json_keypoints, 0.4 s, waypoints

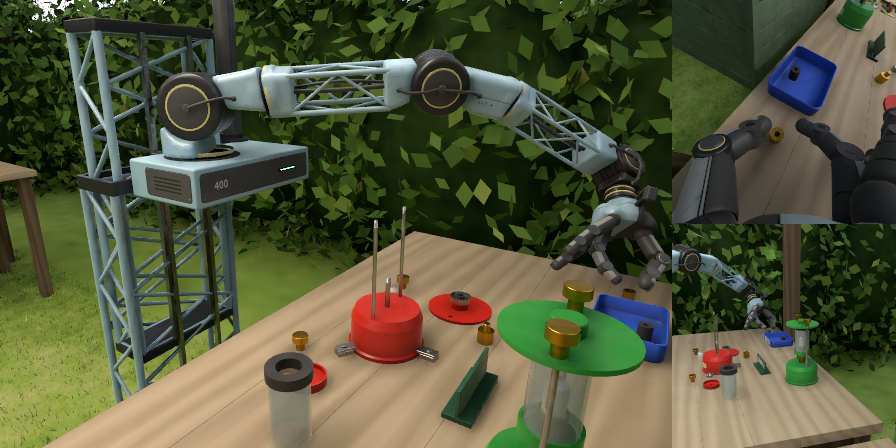R 880 320 53, 23 -76 -61, -90 -41 16, 32, tips 0 -29 176, 30 124 157, 0 26 178, -30 125 157. Camera 876 -686 426, -53 79 -31, 83 56 0
{"arm": {"points": [851.4, 410.9, 126.7, 902.9, 330.7, 49.2, 856.2, 309.4, 57.7], "thumb": [0.0, -29.0, 175.7], "index": [30.3, 124.5, 156.8], "middle": [0.0, 26.3, 177.9], "ring": [-30.3, 124.8, 156.9]}}

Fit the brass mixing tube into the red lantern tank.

{"arm": {"points": [854.0, 416.6, 103.3, 905.6, 336.0, 26.5, 858.9, 314.8, 34.8], "thumb": [0.0, -28.5, 175.8], "index": [30.3, 124.1, 157.3], "middle": [0.0, 26.5, 177.4], "ring": [-30.3, 124.2, 157.0]}}
